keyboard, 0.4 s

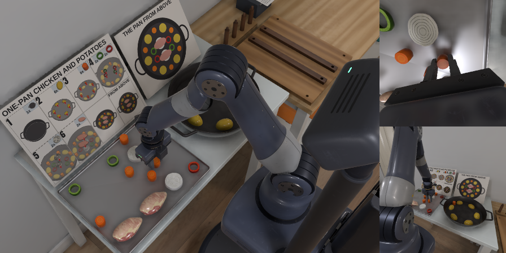R -99 1186 665, 0 100 0, 66 0 76, 28. Base. Camera 2072, 1 83 56, 100 -1 0

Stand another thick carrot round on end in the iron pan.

> r41 x3
